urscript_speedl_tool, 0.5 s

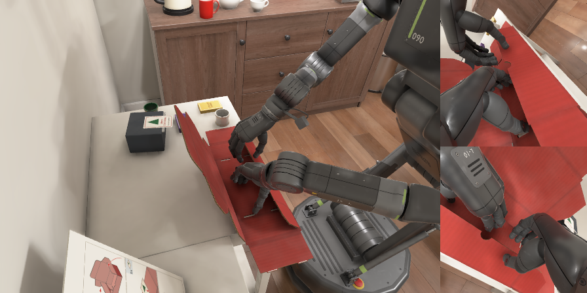R 82 612 621, -5 100 -1, -95 -5 -31, 33, tips 16 24 124, 21 71 125, 4 72 125, -12 72 122, -28 74 109. L 82 648 509, -26 96 -6, 25 1 -97, 87, tips 13 3 124, 19 -100 125, 4 -98 125, -12 -99 121, -27 -96 106. Base. Camera 1444, 0 68 73, 100 0 0

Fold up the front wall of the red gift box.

speedl(in_tool([0.001, -0.007, -0.004, -0.01, 0.01, 0.00]), a=5) # right
rq_move(206) # right
set_thumb([-0.003, -0.007, 0.003]) # right
set_index([0.000, 0.000, 0.000]) # right
set_middle([0.000, 0.000, 0.000]) # right
set_ring([0.000, -0.009, 0.000]) # right
set_little([0.000, -0.010, 0.000]) # right
speedl(in_tool([0.000, 0.000, 0.000, 0.00, 0.00, 0.00]), a=5) # left
rq_move(26) # left
set_thumb([0.000, 0.000, 0.000]) # left
set_index([0.000, 0.000, 0.000]) # left
set_middle([0.000, 0.000, 0.000]) # left
set_ring([0.000, 0.000, 0.000]) # left
set_little([0.000, 0.000, 0.000]) # left
set_base([0.000, 0.000, 0.000])
